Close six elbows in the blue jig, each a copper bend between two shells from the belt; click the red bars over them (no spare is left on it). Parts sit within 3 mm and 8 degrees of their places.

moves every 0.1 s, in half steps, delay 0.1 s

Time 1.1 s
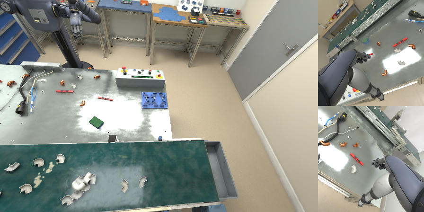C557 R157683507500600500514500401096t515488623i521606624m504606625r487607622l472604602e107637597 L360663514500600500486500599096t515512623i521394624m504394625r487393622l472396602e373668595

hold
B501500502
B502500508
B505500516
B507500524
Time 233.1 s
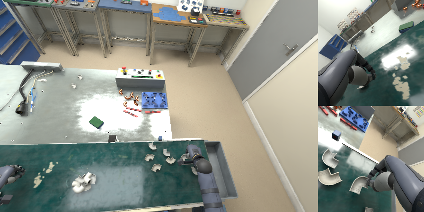C557 R572709295501600500506500600000t515540624i516553625m507544569r490541561l479540555e572651192 L358707270499597522511522403000t515460624i517449625m507456571r490460562l479461557e329669161

R505510491 L613500519499532498500
L613500517499532498500i501504499
L613500517502534499500
L613500517502532499500t501496499
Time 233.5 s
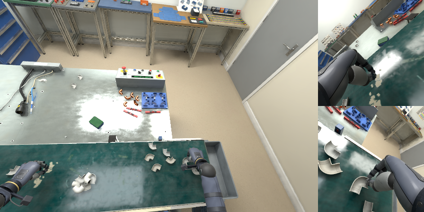C557 R574711293500600500503500600000t515540624i516553625m507544569r490541561l479540555e573652190 L383706274505598521486522403000t515460624i517449626m507456568r490459561l479460555e336674171

L614504516500532500500
L613510517499532498500
L599516516499530498500
L582518512502526499500
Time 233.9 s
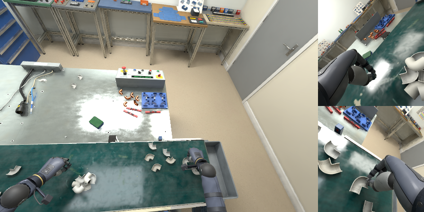C557 R574711293500600500503500600000t515540624i516553625m507544569r490541561l479540555e573652190 L409708278510598519463522410000t515460624i517449626m507456568r490459561l479460555e348678183

L558514509502518499500e529500525
L534510504500510500500i500503498
L513504501t500496498
L504502500i500503499
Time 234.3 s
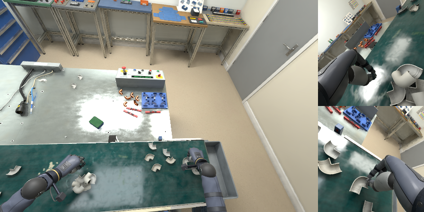C557 R574711293499600500503500600000t515540624i516553625m507544569r490541561l479540555e573652190 L423711280513598518450522416000t515460624i517449625m507456568r490459561l479460555e355678189

hold
Li501504499
R500502500 L497498499
R500512500 L488494496500496500500t500499500i500500499m500500501r499500501l500500501
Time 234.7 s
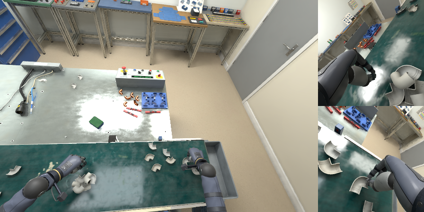C557 R574711293499600500503500600000t515540624i516553625m507544569r490541561l479540555e573652190 L423711280513598518450522416000t515460624i517448626m507456568r490459561l479460555e355678189

R499520498 L474488495500492500500t500505500i499494500m500500504r500501503l500501502
R499516498 L451478492500486500500t500508500i499490500m499500506r500502503l501502503
R498510501t500503499i500498499m500500499 L426472489500478500500r500501503l501501503
R498504501t500501500i500499500m500500499 L405476484500472500500m500500502r500500502
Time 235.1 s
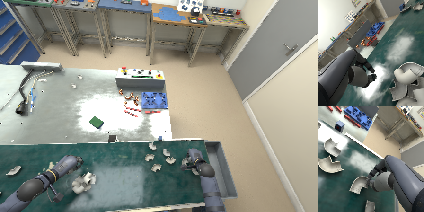C557 R575715293499600500503500600000t515540624i516553625m507544569r490541561l479540555e572653190 L417708279512598519455522413000t515464624i516443625m506456572r490460563l479461557e351678187

R499502498t500499500i500501500m500500501 L392482483500468500500
Rt500498500i500502500m500500501 L387488483500468500500r500499501
R500498500t500496500i500503500 L387494483500468500500
R500482500t500495500i499504500 L387498483500468500500r500500501
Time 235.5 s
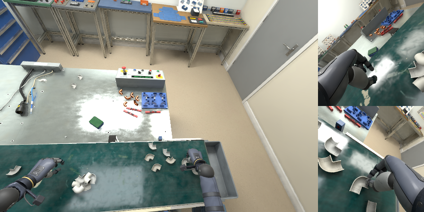C557 R574715293499600500503500600000t515539625i516555625m507544569r490541561l479540555e572654190 L394704276508597521476522405005t515468624i516439625m506456574r490460565l479461559e340675176

R494464502t500495500i499504500m500500502r500500502l500500502 L387500483500468500500i499500500e457476453
R470454512493502499500i499503500 L387502481500466500500t500499500
R444454521484504498500m500500502r500500502 L385502482500466500500
R419468530480504499500i500502500m499500502r500500502l500500502 L386506484500468500500
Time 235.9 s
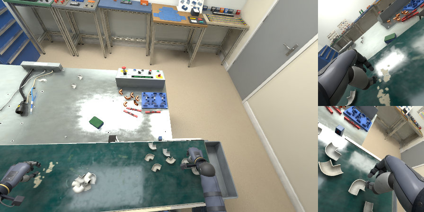C557 R572709294500600498503502600003t515533624i516559625m507544571r490541563l478540557e572651191 L369704271502597523501523403005t515468624i515439625m506456574r490460566l479461559e331671165

R408488535480504499500r500500502 L388510485498468501500
R412504533482504499500m500500502 L399514485498470501500
R429514527484504498500r500499501l501499501 L415514487500474500500
R450516516488502498500m500499501r500499501 L442512491501482502500
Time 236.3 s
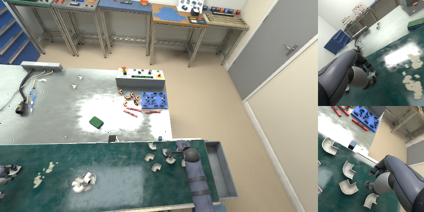C557 R553705300500599483507517598005t515533624i516561625m506544573r490541565l478540559e559649204 L344706268497597522524522406005t515467624i515439625m506456574r490460566l479461559e326667157

R471510509 L467508494501490502500
R489506504498500501500 L484504498
R496502501
hold
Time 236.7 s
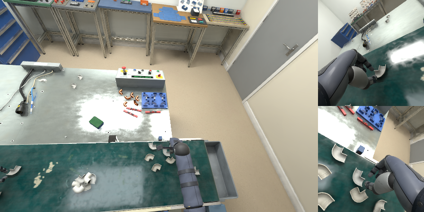C557 R546708302500597478508522597004t515533624i516561625m506543574r490540566l479539559e551649210 L335708266495597522533523408005t515467624i515439625m506456574r490460566l479461559e325666155

hold
R502504499 L502522499498498501500
R502512499499502498500 L502544499
R503528501 L502542499
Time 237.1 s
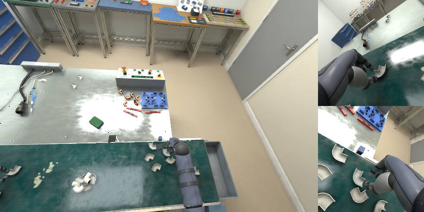C557 R546708302500597478508522597004t515533624i516561625m506543574r490540566l479539559e551649210 L335710266494597522533522408005t515467624i515439625m506456574r490460566l479461559e325667155

R501538502 L500526500
R498534501 L500516500
R499524498e496504501 L500510500t500498500i500503500
R501516497 L500506500t500497501
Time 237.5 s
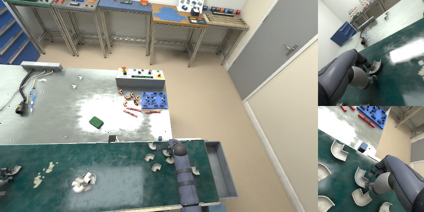C557 R546715303501597477509523597004t515533624i516561625m506543574r490540566l479539559e548652211 L335717266494597521533522408005t515467624i515439625m506456574r490460566l479461559e327670155

R502508499t500505500i500497500 Li500504500e498496501
R500506500i500496500 L502502499t500496500i500504500
R498504501t500505500i500496500 Lt500495500i500504500
Rt500505500i500496500 Lt500495500i500504500
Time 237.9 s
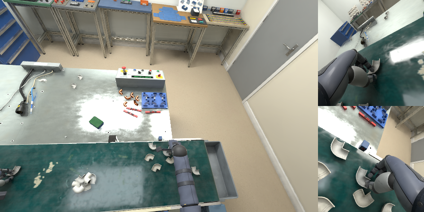C557 R546717302501597477509522597000t515536625i516558625m506543574r490540566l479539559e548652211 L335717266494597521534522408000t515464625i516443626m506456574r490460566l479461559e327670155

Rt500505500i500496500 L500498500t500495500i500505500
Rt500504500i500496500 L503480501t501497499i501503499
R502498499t500502499i500498500 L512458502500504500500t501496498i501505498m500500498r500500498l500499498
R501482497t501506498i501496498m500500498r500500499l500500499 L544452508500514500500t501495498i501505498m500500497r500500497l500500498
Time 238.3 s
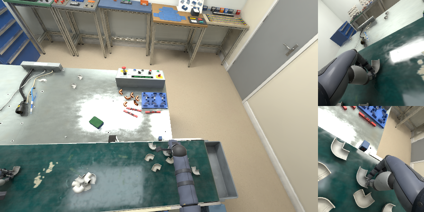C557 R546717302501597478509522597000t515540625i516555626m506543574r490540566l479539559e548652211 L336716266494597521533522408000t515459625i516447626m506456574r490460566l479461559e327669155

R505462491501504502500t501505498m500500497r500500497l500500498 L579458514500526500500t500495499m500500497r500500497l500500497
R519454467501518502500t501506498i501495498m500500497l500500497 L600472513500532500500m500500497r500500497l500500498
R533456437500530500500m500500497r500500497 L607484515500532500500m500500497r500499498l500499498
R543472414500536500500t500505499m500500497r500501498l500501498 L614492515500532500500
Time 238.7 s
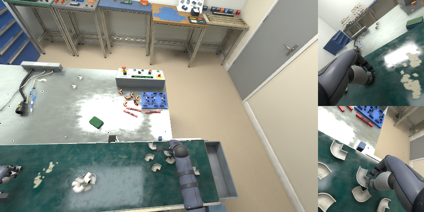C557 R547711299499597478514522596000t515542624i516555625m506543572r490540563l479539557e555650207 L351707269498598522517522404000t515458624i517447625m506456571r490460563l479461556e327668159

R547490403498540501500 L614496516500532500500r499499499e527516541
R545510409498538501500 L613498517499532498500
R538522422498532501500 L613500519501534497500
R526522446498522501500 L613502519502534499500
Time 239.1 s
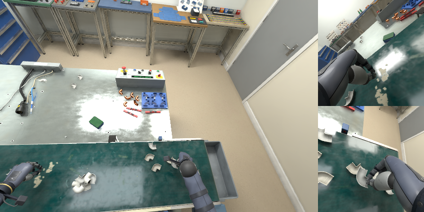C557 R557708280493598480541521589000t515542625i516554625m506543569r490541561l478540556e573649191 L376706273503598522493522403000t515458624i517447625m507456569r490459561l479460555e334672168

R515514468498514501500 L613502517500532500500t501496499i501505499
R507508486 L614504516500532500500
L613510517500532500500
R502500499 L601516515499530498500t500496498
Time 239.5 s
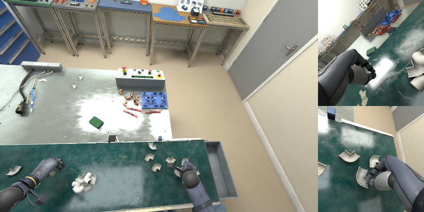C557 R561711272490598480551522583000t515542625i516554625m506543569r490541561l478540556e578649184 L402707277509598520469522408000t515458625i517447626m506456569r490459561l478460555e344676180

L585518513501526497500
L559516508502518499500
L536510505500512500500
L516504502
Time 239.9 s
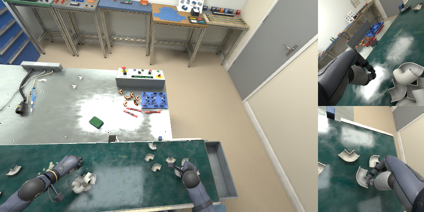C557 R561711272490597480551523583000t515542625i516554625m506543569r490541561l478540556e578649184 L421711280513598518452522415000t515459624i517448626m506456569r490459561l478460555e354678188

hold
Li500504499
L499500498t500496499
L499498498
